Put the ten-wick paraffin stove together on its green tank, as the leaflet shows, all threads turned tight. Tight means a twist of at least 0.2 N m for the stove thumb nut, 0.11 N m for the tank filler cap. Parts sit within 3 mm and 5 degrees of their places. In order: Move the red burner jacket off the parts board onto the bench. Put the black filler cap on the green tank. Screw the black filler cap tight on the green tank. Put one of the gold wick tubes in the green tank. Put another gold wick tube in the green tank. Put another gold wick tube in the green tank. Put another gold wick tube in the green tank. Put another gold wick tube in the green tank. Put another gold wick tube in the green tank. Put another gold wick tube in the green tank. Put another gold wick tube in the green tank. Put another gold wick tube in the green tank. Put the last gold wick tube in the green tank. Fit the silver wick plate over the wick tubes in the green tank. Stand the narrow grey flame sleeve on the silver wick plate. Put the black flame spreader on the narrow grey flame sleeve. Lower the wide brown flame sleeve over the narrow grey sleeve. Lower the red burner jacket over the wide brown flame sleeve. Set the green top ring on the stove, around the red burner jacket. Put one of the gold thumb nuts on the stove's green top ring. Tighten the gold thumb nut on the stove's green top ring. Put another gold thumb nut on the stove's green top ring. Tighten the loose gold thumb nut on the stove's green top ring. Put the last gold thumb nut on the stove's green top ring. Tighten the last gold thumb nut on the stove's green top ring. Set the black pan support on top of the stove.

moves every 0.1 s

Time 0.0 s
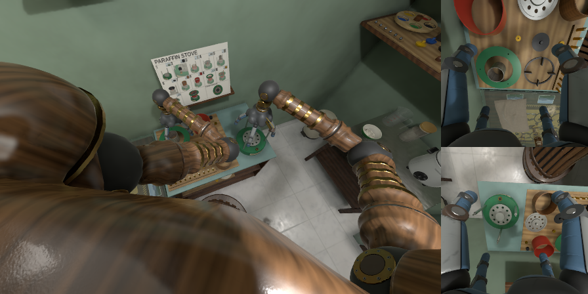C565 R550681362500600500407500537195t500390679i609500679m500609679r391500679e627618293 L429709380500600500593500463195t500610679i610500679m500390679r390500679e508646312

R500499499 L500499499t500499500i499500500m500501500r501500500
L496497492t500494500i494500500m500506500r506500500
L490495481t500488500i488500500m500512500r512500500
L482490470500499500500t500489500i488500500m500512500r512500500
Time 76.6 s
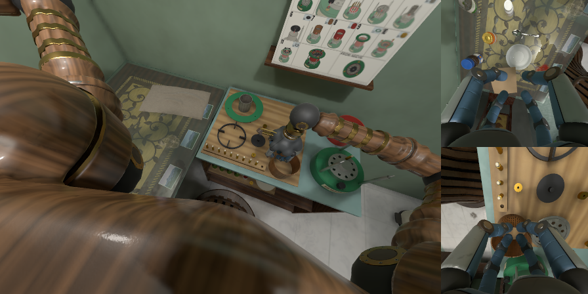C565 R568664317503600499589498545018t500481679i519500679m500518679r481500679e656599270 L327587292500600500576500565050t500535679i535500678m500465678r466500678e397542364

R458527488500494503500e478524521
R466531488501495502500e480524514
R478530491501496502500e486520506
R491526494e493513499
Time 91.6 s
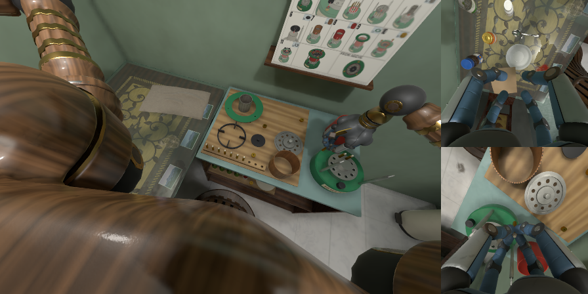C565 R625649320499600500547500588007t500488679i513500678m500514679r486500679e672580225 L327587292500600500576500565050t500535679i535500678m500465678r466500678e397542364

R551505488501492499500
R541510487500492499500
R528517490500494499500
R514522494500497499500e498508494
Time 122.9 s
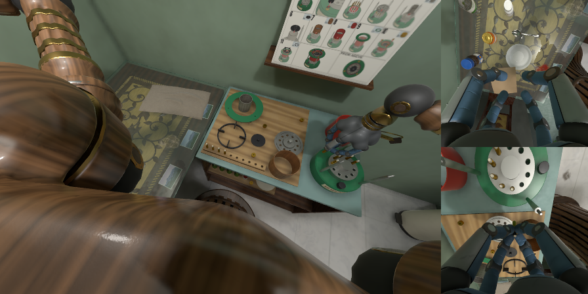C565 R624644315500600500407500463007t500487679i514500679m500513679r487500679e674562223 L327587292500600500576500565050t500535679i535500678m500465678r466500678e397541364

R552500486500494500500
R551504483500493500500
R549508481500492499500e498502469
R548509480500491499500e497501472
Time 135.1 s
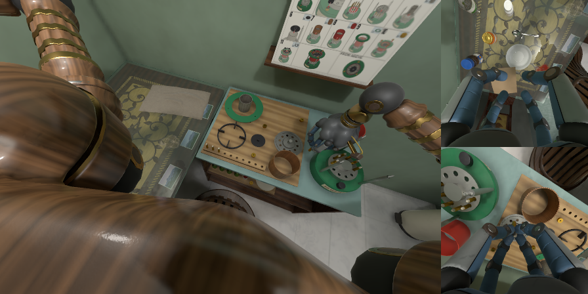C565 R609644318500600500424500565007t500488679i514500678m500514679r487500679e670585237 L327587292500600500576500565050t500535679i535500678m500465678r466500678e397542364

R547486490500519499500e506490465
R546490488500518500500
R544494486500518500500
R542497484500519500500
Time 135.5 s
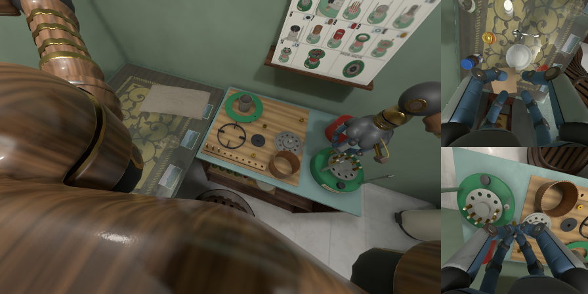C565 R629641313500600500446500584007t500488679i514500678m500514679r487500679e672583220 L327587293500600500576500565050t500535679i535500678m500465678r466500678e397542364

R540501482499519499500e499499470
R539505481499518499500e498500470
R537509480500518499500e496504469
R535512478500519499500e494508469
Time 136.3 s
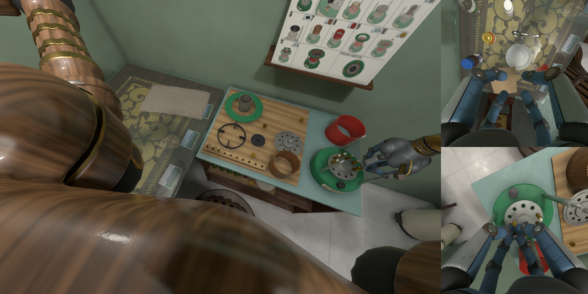C565 R659651295499600500497500600007t500488679i514500678m500514679r487500679e666588193 L327587293500600500576500565050t500535679i535500678m500465678r466500678e397542364

R513526490500507499500t501510495m500485492
R505525496
R500518499
R499507499500500499500
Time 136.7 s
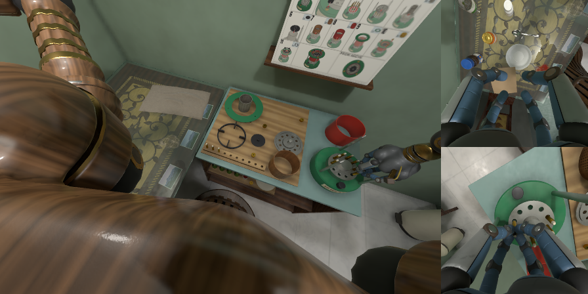C565 R661660294500600499501501600007t500488679i514500679m500514679r487500679e664594190 L327587293500600500576500565050t500535679i535500678m500465678r466500678e397542364

hold
R500499499
hold
hold
Rt501510494m500485491r512500493
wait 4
R499499499
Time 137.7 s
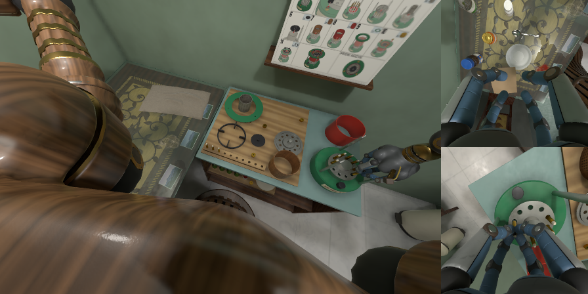C565 R662661294500600500501500600006t500488679i514500679m500514679r487500679e664594190 L327587293500600500576500565050t500535679i535500678m500465678r466500678e397542364

hold
hold
hold
R500505499502500501500
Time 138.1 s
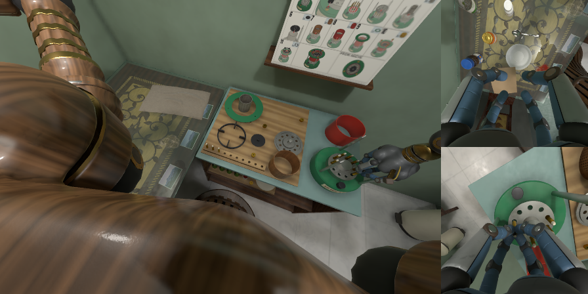C565 R661661294500600500501500600006t500488679i514500679m500514679r487500679e664594190 L327587293500600500576500565050t500535679i535500678m500465678r465500678e397542364

R500510498503500502500t501510494m500484491
R501511497503500502500
R501511498e498503499
R499512499e499503501
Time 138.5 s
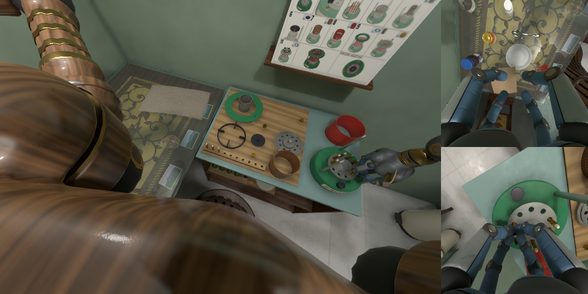C565 R662666294498600503501497600006t500488679i514500679m500514679r487500679e662597187 L327587293500600500576500565050t500535679i535500678m500465678r466500678e397542364

R499510499
R500505499
R500501499
hold
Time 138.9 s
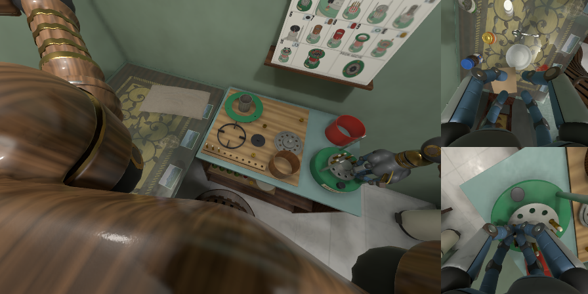C565 R661668294498600503501497600006t500488679i514500679m500514679r487500679e661598187 L327587293500600500576500565050t500535679i535500678m500465678r466500678e397542364

Rt501510494
Rt501510494
Rt501510494m500484490
Rt501510494
Rt501510494
Rt501508496i494500497m500488493r508500495
Rt500503499i498500499m500496498r503500499
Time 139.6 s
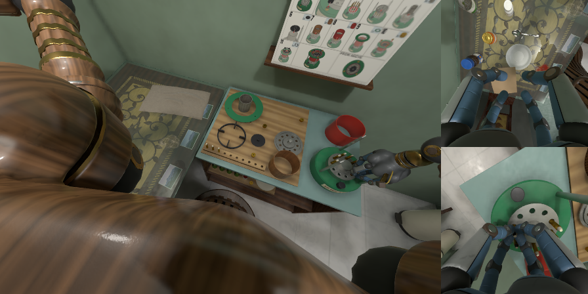C565 R661668294498600503501497600007t500488679i514500679m500514679r487500679e661598187 L327587293500600500576500565050t500535679i535500678m500465678r466500678e397542364

Rt500499500i501500500m500501500r499500500
Rt500499500m500501500r499500500
Rt500498500i502500500m500501500r498500500
Rt500498500i503500500m500502500r498500500
Rt500496500i504500500m500504500r496500500
Ri503500500
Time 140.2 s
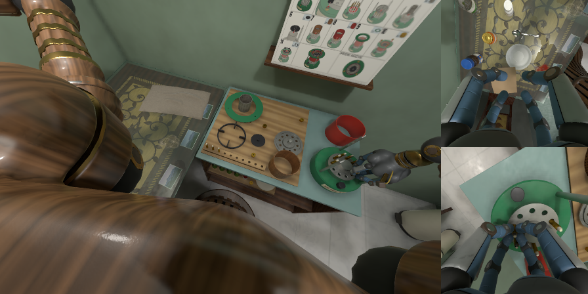C565 R661668294498600503501497600014t500484679i517500679m500517679r483500679e661598187 L327587293500600500576500565050t500535679i535500678m500465678r466500678e397542364

Rm500502500
Rt500499500
R499498499
R498486501
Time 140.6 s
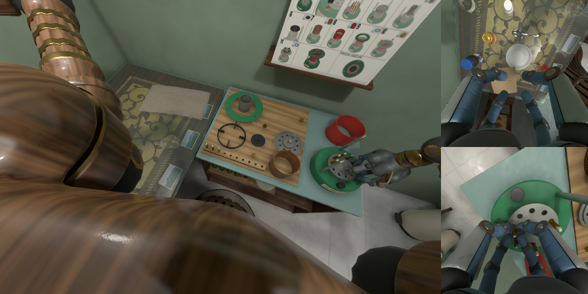C565 R661667294498600503501497600018t500482679i519500679m500519679r481500679e661598187 L327587293500600500576500565050t500535679i535500678m500465678r466500678e397542364

R495474505
R484472519499499500500
R473476533499497500500
R466478538499497500500e514490547
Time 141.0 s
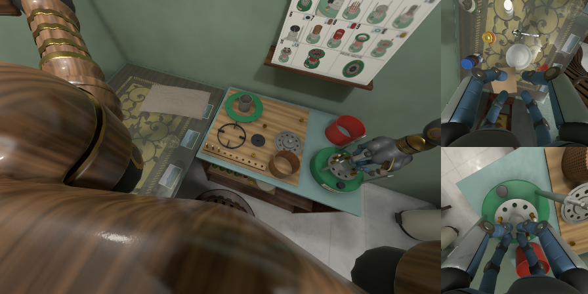C565 R653656304498600502499498600018t500482679i519500679m500519679r481500679e666595197 L327587293500600500576500565050t500535679i535500678m500465678r465500678e397542365

R463479537500497500500e512489546
R458481531500497500500
R455483525
R451485519500499500500
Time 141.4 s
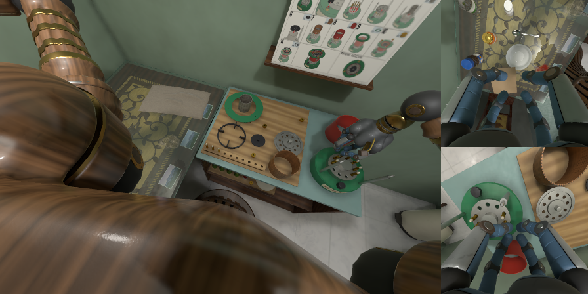C565 R637649316499600502496498600018t500482679i519500679m500519679r481500679e669591216 L327587292500600500576500565050t500535679i535500678m500465678r466500678e397542364

R448488514e501499538
R447490510e500495538
R446491508e502481539
R445493507e500480542
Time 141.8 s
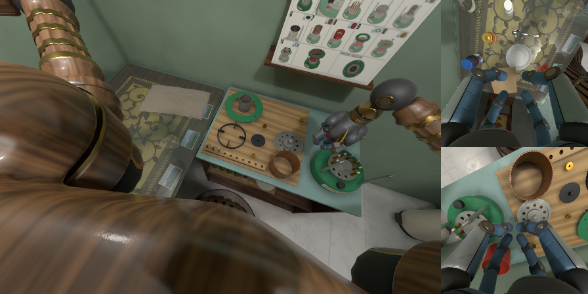C565 R610644322499600501495499600018t500482679i519500679m500519679r481500679e670587234 L327587292500600500576500565050t500535679i535500678m500465678r465500678e397542364

R445494507e494494545
R445496506500499501500e490503546
R446499506e486504548
R445502505500498501500e483506549
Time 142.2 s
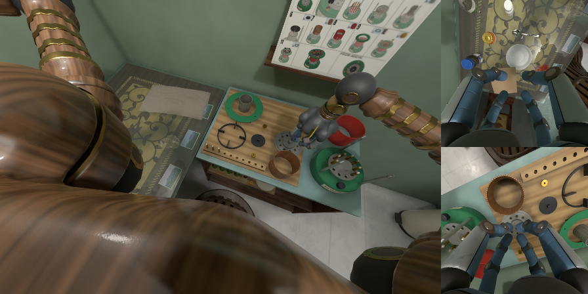C565 R589643325499600501495499600018t500482679i519500679m500519679r481500679e666585255 L327587292500600500576500565050t500535679i535500678m500465678r466500678e397542364

R445505504e479508549
R446508503501498500500
R446510502501497500500
R447513501500497501500
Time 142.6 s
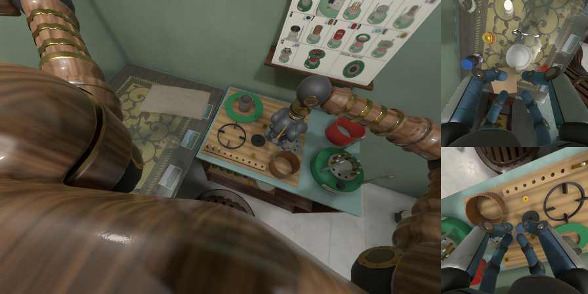C565 R562647327500600501491499600018t500482679i519500679m500519679r481500679e656589277 L327587292500600500576500565050t500535679i535500678m500465678r465500678e397542364

R448515501500497501500e467512543
R448517500500497501500e465510541
R448517500500497500500
R447517500500497500500
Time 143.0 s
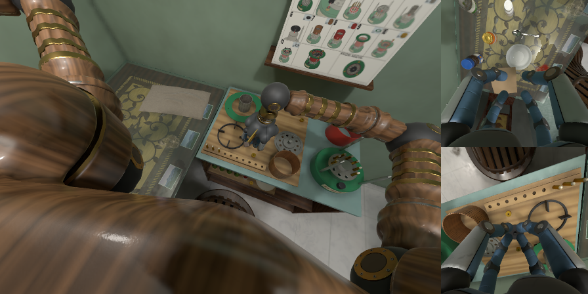C565 R541654328500600500487500599018t500482679i519500679m500519679r481500679e640594296 L328587292500600500576500565050t500535679i535500678m500465678r465500678e397541364

R448518501501497501500
R449519501501497501500e457512530
R450521501500497501500
R452525503
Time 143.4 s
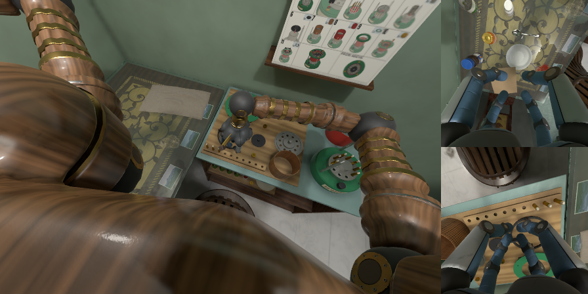C565 R518662329500600500483500598018t500482679i519500679m500519679r481500679e620600310 L328587292500600500576500565050t500535679i535500678m500465678r466500678e397541364

R455529505501498501500
R461532505501497500500e463514513
R469531504e470512509
R483528502501499501500e484512502
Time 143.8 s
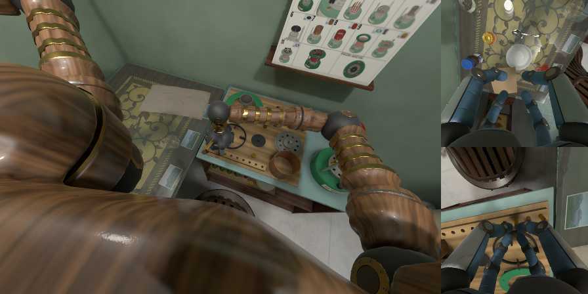C565 R500678331501600499480501598018t500482679i519500679m500519679r481500679e603606316 L328587292500600500576500565050t500535679i535500678m500465678r465500678e398541363

R496523500
R502512500
hold
hold
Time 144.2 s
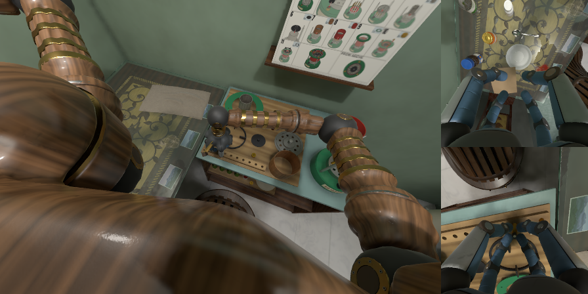C565 R500682331500600500479500598018t500482679i519500679m500519679r481500679e602609315 L328587292500600500576500565050t500535679i535500678m500465678r465500678e398541364

hold
hold
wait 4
R501499498
hold
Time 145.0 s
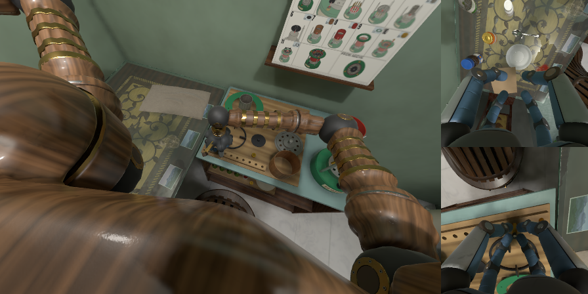C565 R500682331500600500479500598018t500482679i519500679m500519679r481500679e602609315 L328587292500600500576500565050t500535679i535500678m500465678r466500678e398541364

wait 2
Rt500506499i495500500m500494499r506500499
hold
Rt500505500i495500500m500494500r506500500
Rt500501500i495500500m499500500r505500500
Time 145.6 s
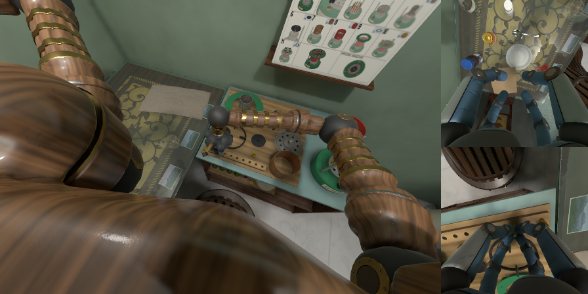C565 R500682331500600500479500598009t500486679i515500679m500516679r485500679e603609315 L328587292500600500576500565050t500535679i535500678m500465678r465500678e398541364

Ri498500499m500498499r502500499
Rt500504497i494500496m500493496r506500496
Rt500507495i490500493m500488493r510500493
Rt500508496i488500493m500487493r512500493
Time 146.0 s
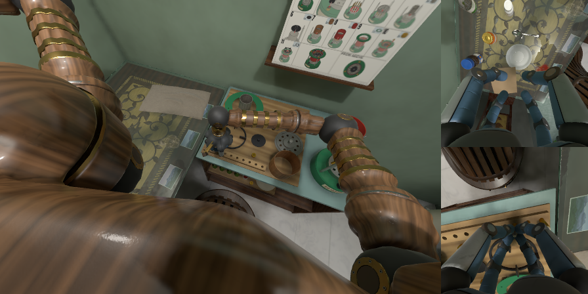C565 R500682331500600500479500598008t500487678i514500678m500515679r487500679e603609315 L328587292500600500576500565050t500535679i535500678m500465678r466500678e398541364

R502493499i489500494
R505481498m500489494
R517475497t500507496
R536478494e532487490
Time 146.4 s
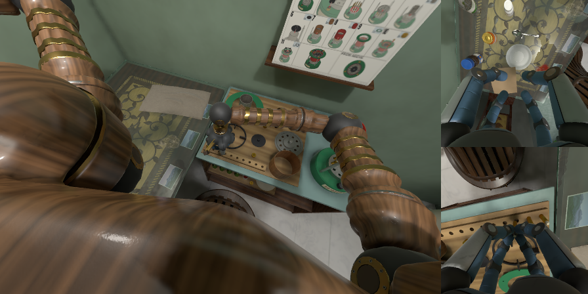C565 R503676331500600500479500598007t500488678i514500678m500514678r487500678e606607314 L328587292500600500576500565050t500535679i535500678m500465678r466500678e398541363

R549482492e544487482
R552483492e546488478
R551484491e544489475
R551484492499502499500e544489472
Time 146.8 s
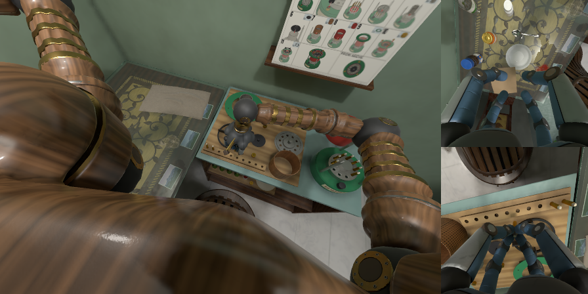C565 R524668328499600501479499598007t500488678i514500678m500514678r487500678e626602304 L328587292500600500576500565050t500535679i535500678m500465678r466500678e397541364

R552484492499504499500e541487470
R552485492499505499500e541486467
R552485492499508500500e539488463
R552485492499510500500e537489460
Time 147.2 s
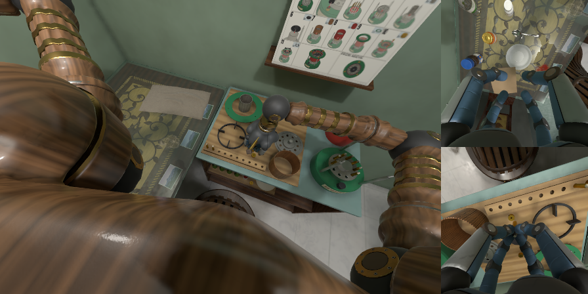C565 R547662325499600500488499599007t500488678i514500678m500514678r487500678e645596288 L328587292500600500576500565050t500535679i535500678m500465678r466500678e397541364

R553485492500512499500
R553485492500514499500
R552485492499516499500
R552486493499518499500e524488457
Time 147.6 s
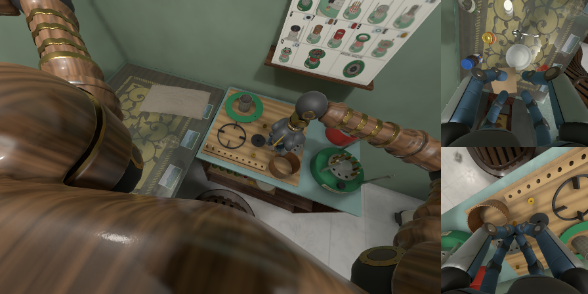C565 R570655322500600500509500600007t500488678i514500678m500514678r487500678e659593268 L328587292500600500576500565050t500535679i535500678m500465678r466500678e397541364

R551485493500517500500
R552484492500516500500
R551484491499515499500
R551483491500514499500
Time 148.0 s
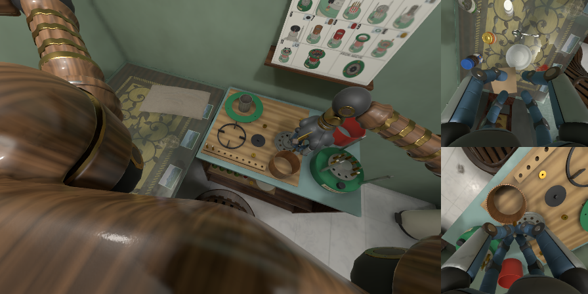C565 R590649319499600500531500595007t500488678i514500678m500514678r487500678e668589247 L327587292500600500576500565050t500535679i535500678m500465678r466500678e397542364

R550482491500512499500e512484459
R550481490500511499500
R550480490500510499500
R550480488499509500500
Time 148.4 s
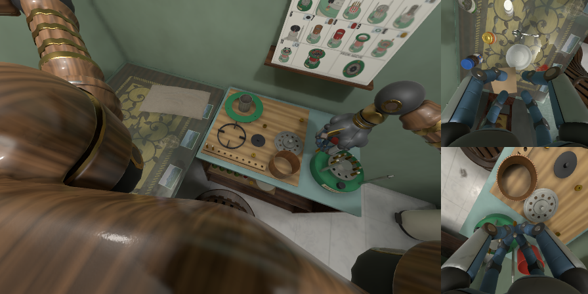C565 R611641315500600501547499588007t500488678i514500678m500514678r487500678e672583228 L327587292500600500576500565050t500535679i535500678m500465678r466500678e397542364

R550485486499508500500e503489463
R549493482500506499500e501492460
R547503477500505499500e498498458
R543513472e494506458
